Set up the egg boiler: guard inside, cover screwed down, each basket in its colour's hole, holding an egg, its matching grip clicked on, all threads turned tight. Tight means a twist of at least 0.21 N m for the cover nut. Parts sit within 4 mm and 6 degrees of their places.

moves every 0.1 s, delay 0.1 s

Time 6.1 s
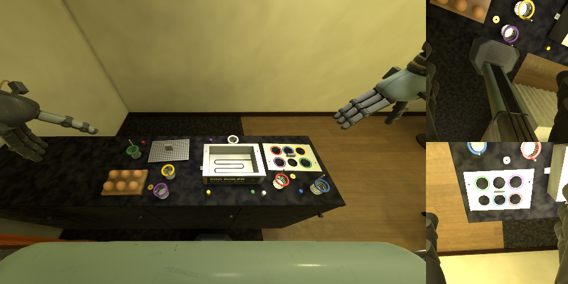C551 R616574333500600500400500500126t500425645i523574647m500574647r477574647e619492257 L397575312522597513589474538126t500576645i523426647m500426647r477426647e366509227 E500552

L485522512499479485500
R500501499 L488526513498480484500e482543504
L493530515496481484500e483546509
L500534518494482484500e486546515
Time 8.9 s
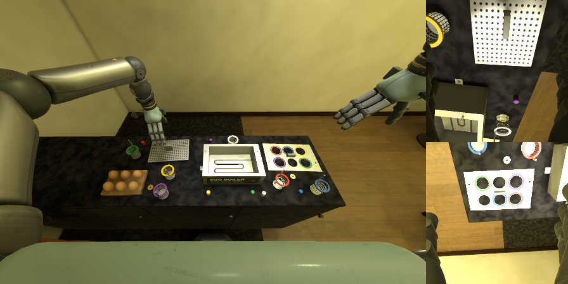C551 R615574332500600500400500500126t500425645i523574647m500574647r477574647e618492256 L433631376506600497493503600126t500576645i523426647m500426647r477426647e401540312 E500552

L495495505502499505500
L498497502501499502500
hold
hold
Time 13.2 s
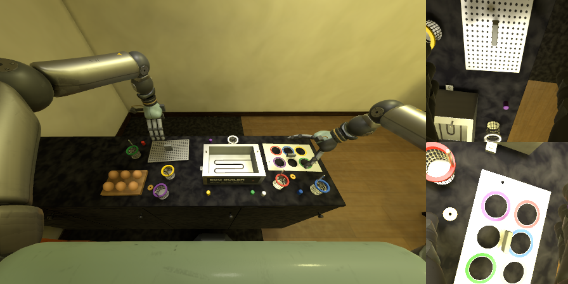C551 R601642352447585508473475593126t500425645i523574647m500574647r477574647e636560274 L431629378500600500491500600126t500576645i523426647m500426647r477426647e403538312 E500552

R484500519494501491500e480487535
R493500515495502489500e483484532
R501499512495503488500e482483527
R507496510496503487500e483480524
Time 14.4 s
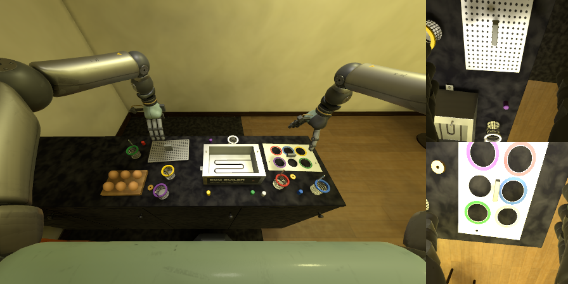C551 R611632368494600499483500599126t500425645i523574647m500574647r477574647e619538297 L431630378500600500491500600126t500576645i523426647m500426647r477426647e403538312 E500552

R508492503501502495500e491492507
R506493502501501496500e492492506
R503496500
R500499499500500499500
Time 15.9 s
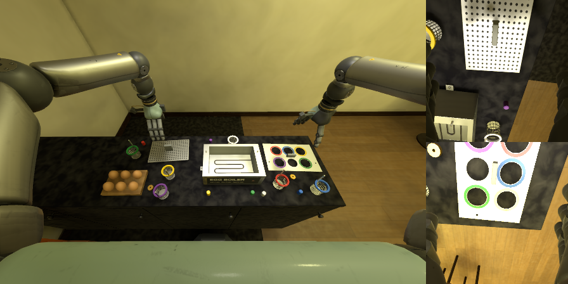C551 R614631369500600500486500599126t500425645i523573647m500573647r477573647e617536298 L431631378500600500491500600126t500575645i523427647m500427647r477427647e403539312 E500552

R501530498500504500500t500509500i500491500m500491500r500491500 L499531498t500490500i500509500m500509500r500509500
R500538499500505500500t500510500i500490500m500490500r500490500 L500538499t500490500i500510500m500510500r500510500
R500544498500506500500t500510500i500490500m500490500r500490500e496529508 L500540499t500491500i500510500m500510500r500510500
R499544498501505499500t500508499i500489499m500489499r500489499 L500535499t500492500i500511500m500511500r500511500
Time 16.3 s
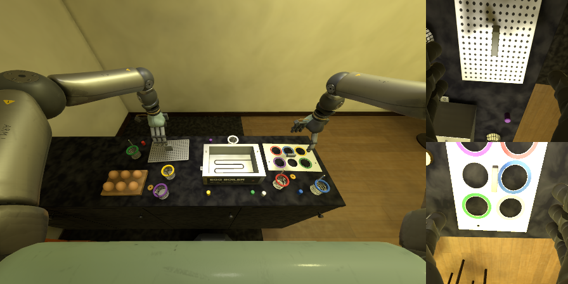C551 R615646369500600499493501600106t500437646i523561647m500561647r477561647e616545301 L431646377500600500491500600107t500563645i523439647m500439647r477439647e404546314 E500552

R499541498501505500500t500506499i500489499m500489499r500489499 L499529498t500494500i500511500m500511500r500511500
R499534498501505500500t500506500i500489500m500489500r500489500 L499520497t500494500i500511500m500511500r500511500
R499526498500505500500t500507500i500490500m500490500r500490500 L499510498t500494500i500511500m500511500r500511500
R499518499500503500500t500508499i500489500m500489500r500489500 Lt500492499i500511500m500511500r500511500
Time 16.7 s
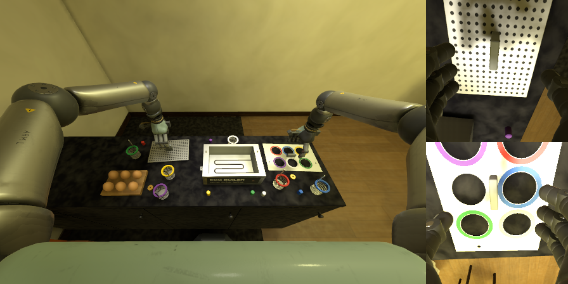C551 R615662369500600499501501600086t500443645i523548647m500548647r477548647e614555303 L431655377500600500491500600086t500557646i523452647m500452647r477452647e406552314 E500552

R499509499501502500500t500509500i500489500m500489500r500489500 Lt500491499i500511500m500511500r500511500
Rt500509500i500488500m500488500r500488500 L499501498t500491500i500512500m500512500r500512500
Rt500510500i500488500m500488500r500488500 Lt500490500i500512500m500512500r500512500
R499500498t500510500i500488500m500488500r500488500 Lt500490500i500512500m500512500r500512500
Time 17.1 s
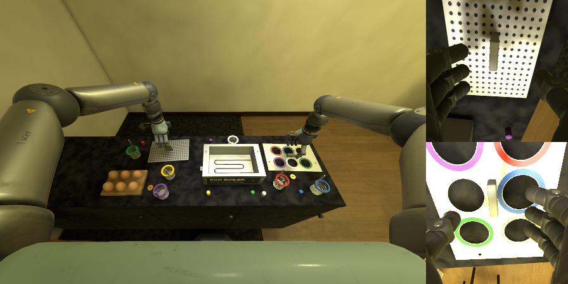C551 R615664369500600500503500600063t500453645i523534646m500534646r477534646e614557303 L431655377500600500491500600063t500547645i523466647m500466647r477466647e406552314 E500552

Rt500510500i500489500m500489500r500489500 Lt500490500i500505500m500505500r500505500
Rt500510500i500495500m500495500r500495500 Lt500490500i500505500m500505500r500505500
Rt500511500i500496500m500496500r500496500 Lt500489500
Rt500512500 Lt500489500
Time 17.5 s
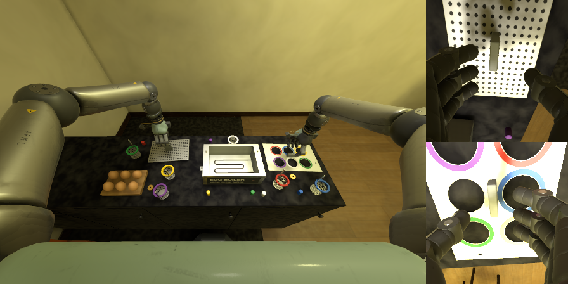C551 R615664369500600500503500600043t500464645i523525646m500525646r477525646e614557303 L431655377500600500491500600045t500536645i523473647m500473647r477473647e406552314 E500552

Rt500505500i500499500m500499500r500499500 Lt500496499i500504499m500504499r500504499
Rt500509498i500494499m500494499r500494499 Lt500486496i500509498m500509498r500509498
Rt500502500i500499500m500499500r500499500 Lt500497500i500501500m500501500r500501500
Rt500505500 Lt500496500i500501500m500501500r500501500
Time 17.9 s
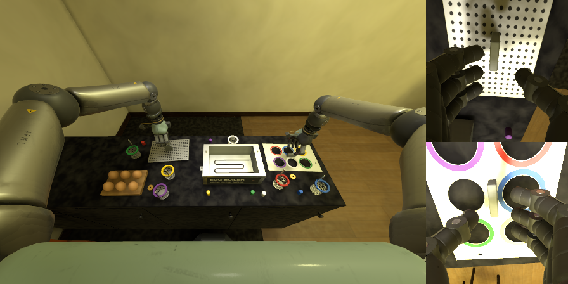C551 R615664369500600500503500600031t500473645i523521646m500521646r477521646e614557303 L431655377500600500491500600028t500525644i523479646m500479646r477479646e406552315 E500552

Rt500509498i500497499m500497499r500497499 Lt500501502i500496501m500496501r500496501
Rt500501500i500501500m500501500r500501500
Rt500500501 Lt500501500
Rt500498501
hold
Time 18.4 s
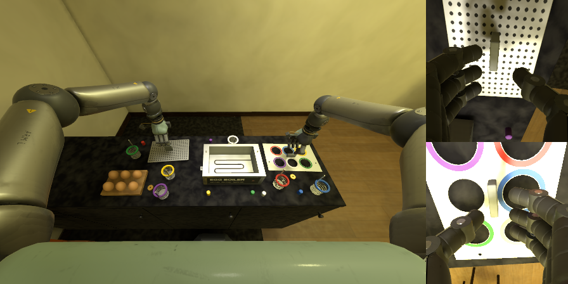C551 R615664369500600500503500600029t500475645i523522646m500522646r477522646e614557303 L431655377500600500491500600033t500527645i523476647m500476647r477476647e406552314 E500552

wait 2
R500507496 L500509497
R501515494500501500500 L500518496
R501521495 L500525497
R500524498500501500500t500502500i500499501m500499501r500499501 L500528498t500499500i500502500m500502500r500502500
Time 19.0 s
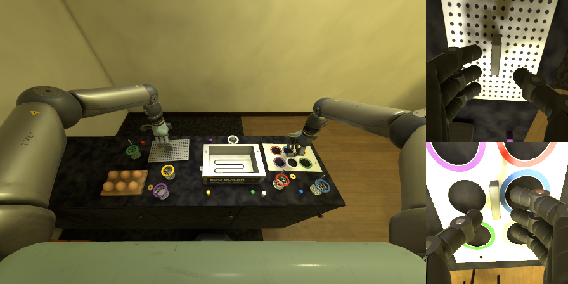C551 R615667368500600500503500600029t500475645i523522646m500522646r477522646e614558303 L431659377500600500491500600034t500527645i523476647m500476647r477476647e406554315 E500552

R499521499t500505500i500496501m500496501r500496501 L499524498t500496500i500505500m500505500r500505500
R499516498t500505500 L499518499501499500500i500505500m500505500r500505500
R499507499t500505500i500494500m500494500r500494500 L500509499t500496500i500505500m500505500r500505500
Rt500505500i500494500m500494500r500494500 Lt500496500i500505500m500505500r500505500
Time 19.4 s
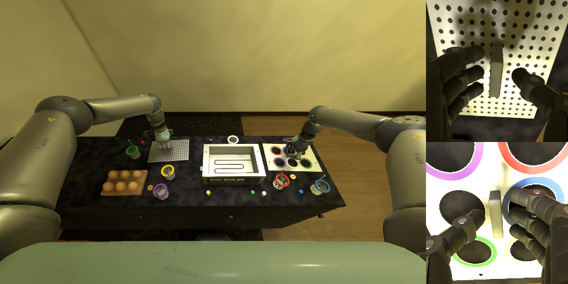C551 R615677367500600500504500600022t500479645i523519647m500519647r477519647e611565304 L431670376500600500490500600026t500524645i523480647m500480647r477480647e408561315 E500552

Rt500505500i500494500m500494500r500494500 Lt500496500i500505500m500505500r500505500
R499500498t500505500i500494500m500494500r500494500 Lt500496500i500505500m500505500r500505500
Rt500505500i500494499m500494499r500494499 Lt500496500i500505500m500505500r500505500
Rt500505500i500493499m500493499r500493499 Lt500496500i500505500m500505500r500505500
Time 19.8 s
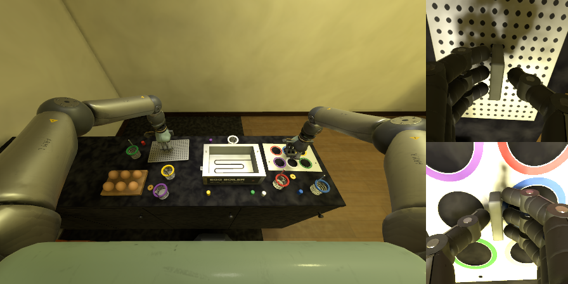C551 R615677368500600500504500600011t500485645i523513647m500513647r477513647e611565304 L431670377500600500490500600017t500520645i523485647m500485647r477485647e408561315 E500552

Rt500506497i500496498m500496498r500496498 Lt500496501i500501500m500501500r500506500
Rt500519490i500490495m500490495r500490495 Lt500496501r500506500
Rt500531481i500484492m500483492r500483492 Lt500495500r500503500
Rt500533479i500481491m500481491r500481491 Lt500494498i500504499m500504499r500504498
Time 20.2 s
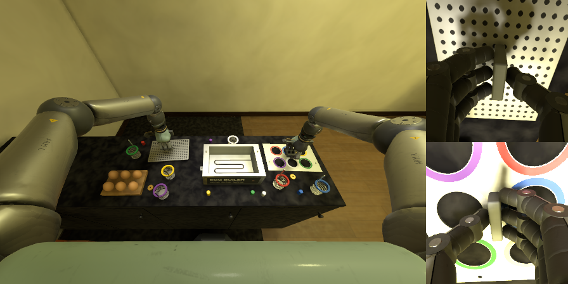C551 R615677367500600500504500600007t500486645i523511646m500511646r477511646e611565304 L431670377500600500490500600011t500516646i523487647m500487647r477490648e408561315 E500552

Lt500483492i500510496m500510496r500510495
Lt500474485i500516493m500516493r500516492
Lt500471482i500517493m500516493r500518491
Lt500476486i500513494m500513494r500515493
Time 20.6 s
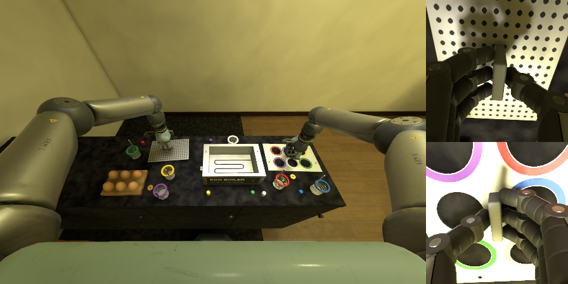C551 R615677367500600500504500600006t500487644i523510646m500510646r477510646e612565304 L431670376500600500490500600006t500514644i523490646m500490646r477491647e408561315 E500552

Lt500478488i500512495m500512495r500514494
hold
hold
R500498499 L499499499
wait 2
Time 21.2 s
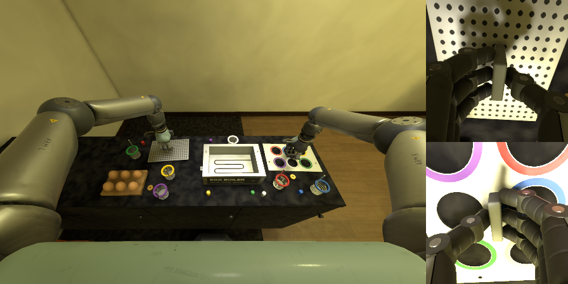C551 R616677367500600500504500600006t500487644i523510646m500510646r477510646e611565304 L431670376500600500490500600006t500514644i523490646m500490646r477491647e408561315 E500552

hold
L499489498
L499478498
L499467498500501500500t500476487i500513495m500513495r500515493
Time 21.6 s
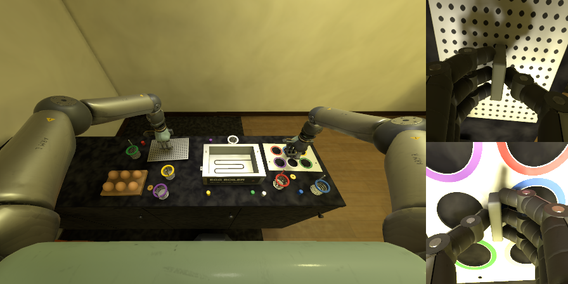C551 R616677367500600500504500600006t500487644i523510646m500510646r477510646e611565303 L431665376500600501490499600006t500514644i523490646m500490646r477491647e407558314 E500552

L499458498t500473484i500515493m500515493r500517491
L503452497499501500500t500470481i500517492m500517492r500519490
L508450496t500469480r500520490e503469500
L519455492498501500500i500518492m500518492
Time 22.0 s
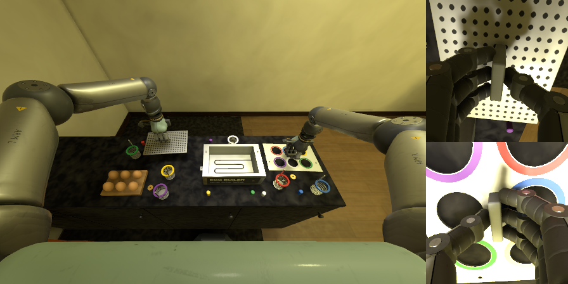C551 R616677367500600500504500600006t500487644i523510646m500510646r477510646e612565304 L433645376500600500492500600006t500513644i523490646m500490646r477491646e404546313 E500552

L530462488t500470481
L540474485499501500500e519479505
L544484484499501500500e524483507
L547490483e526491508
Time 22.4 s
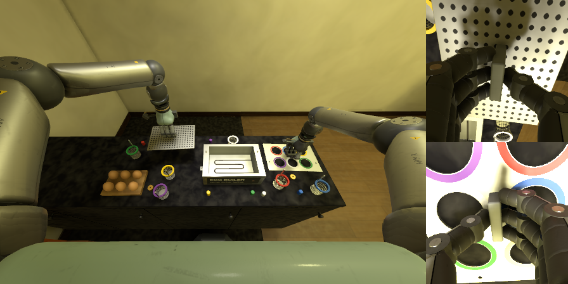C551 R615677368500600500504500600006t500487644i523510646m500510646r477510646e611565304 L450633371500600498493502600006t500513644i523490646m500490646r477491646e409537315 E500552

L548493482499501500500e530491508
L547494482498501500500e533489507
L548493483e534492507
L547493483499501499500e532496506
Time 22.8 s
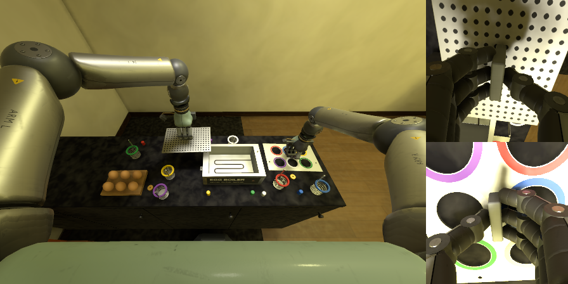C551 R615677368500600500504500600006t500487644i523510646m500510646r477510646e611565304 L471630364499600496494504600005t500513644i523490646m500490646r477491646e422533318 E500552

L548493482499501499500e536492504
L547494483499501500500e540490502
L547493483499501500500e540494501
L549493482499501499500e539497500
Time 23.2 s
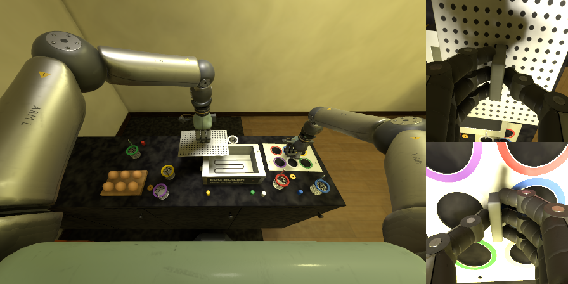C551 R615677368500600500504500600006t500487644i523510646m500510646r477510646e611564304 L493627357500600494496506600005t500513644i523490646m500490646r477491646e437530319 E500552

L548494482499501499500e540500499
L547499483499501500500
L544506484499501500500
L537517486499501500500
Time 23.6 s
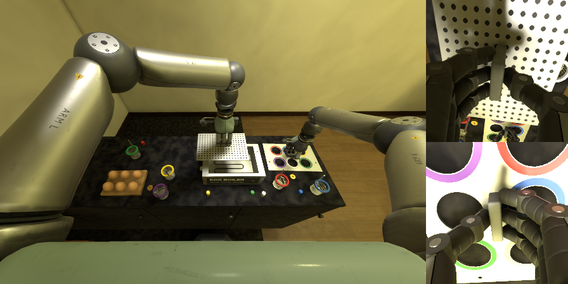C551 R615677368500600500504500600006t500487644i523510646m500510646r477510646e611565304 L515627351500600492498508600005t500513644i523490646m500490646r477491646e454532318 E500552

L526525490
L513526494500501499500
L503519497500501499500
L499511498
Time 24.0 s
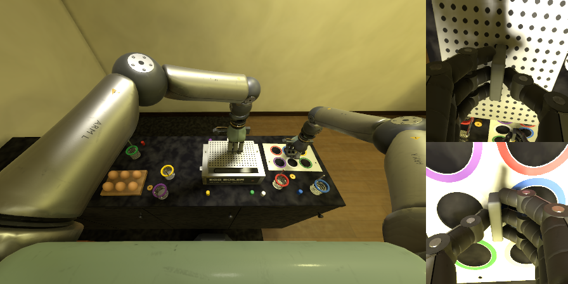C551 R615677368500600500504500600006t500487644i523510646m500510646r477510646e610564304 L523637348500600491499509600005t500513644i523490646m500490646r477491646e462539318 E500552

hold
hold
L499499498
hold
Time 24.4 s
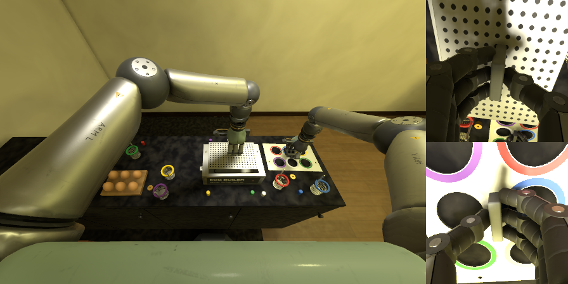C551 R615677368500600500504500600006t500487644i523510646m500510646r477510646e611564304 L523638348500600491499509600005t500513644i523490646m500490646r477491646e462540318 E500552

hold
hold
L497500498
hold
hold
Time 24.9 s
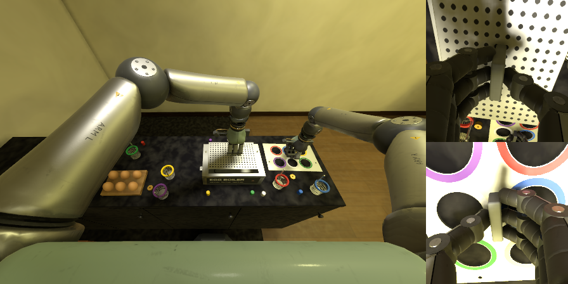C551 R615677368500600500504500600006t500487644i523510646m500510646r477510646e611564304 L523638348500600491499509600005t500513644i523490646m500490646r477491646e462540318 E500552

hold
L500505496500499500500t500471482i500519491m500518491
L502511494500498501500
L501513495
L500512497500500500500
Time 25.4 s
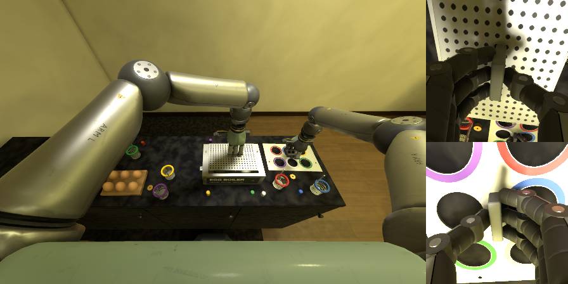C551 R615677368500600500504500600006t500487644i523510646m500510646r477510646e611565304 L524642347499600491498509600005t500513644i523490646m500490646r477491646e464543318 E500552

L498507499
L498502499
hold
hold
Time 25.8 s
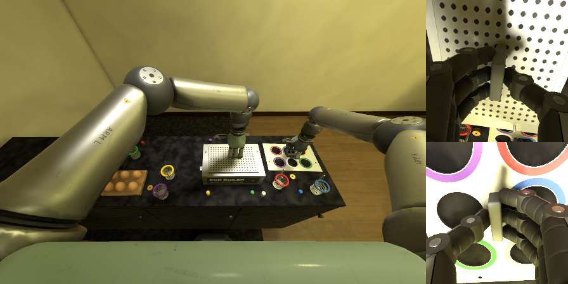C551 R615677368500600500504500600006t500487644i523510646m500510646r477510646e611564304 L523644347499600491498509600005t500513644i523490646m500490646r477491646e464544318 E500552

L499505498
L499512498
L499517498
L498522499
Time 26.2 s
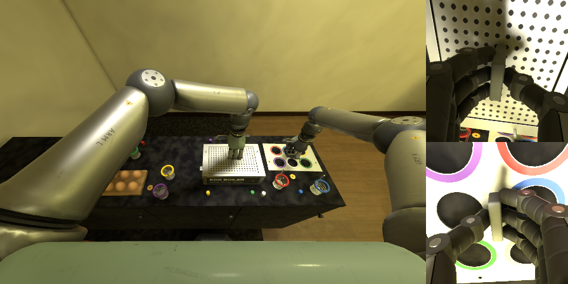C551 R615677368500600500504500600006t500487644i523510646m500510646r477510646e611565304 L524648347499600491498509600005t500513644i523490646m500490646r477491646e465547318 E500552

L498527498
L499531498t500477488i500514493m500514494r500515493
L499526498t500492497i500505498m500505498r500505498
L499517498t500501500i500499500m500499500r500499500
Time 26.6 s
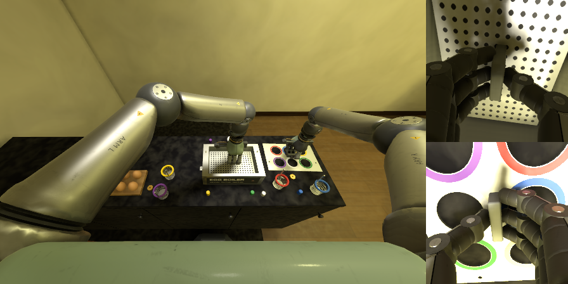C551 R615677368500600500504500600006t500487644i523510646m500510646r477510646e611564304 L523661347499600491498509600006t500513644i523490646m500490646r477491647e468556317 E500552

L498508499
L498502499i500499500m500499500
Lt500500499r500500499
Lt500502500i500497500m500497500r500498500
